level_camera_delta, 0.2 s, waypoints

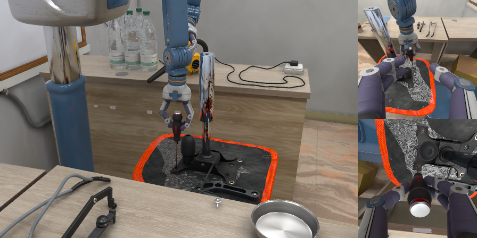R -17 541 1119, -3 100 0, 98 3 -17, 25, tips 0 -21 145, 12 20 146, -12 23 146. L -4 353 1338, -21 47 -85, -96 6 27, 45, tips 0 31 146, 12 -31 147, -12 -30 147. Camera 1364, -1 42 91, 100 2 0

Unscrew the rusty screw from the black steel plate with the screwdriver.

R501503500500500500485t500523490i500482493m500480493 L500500500t500501500i500500500m500500500
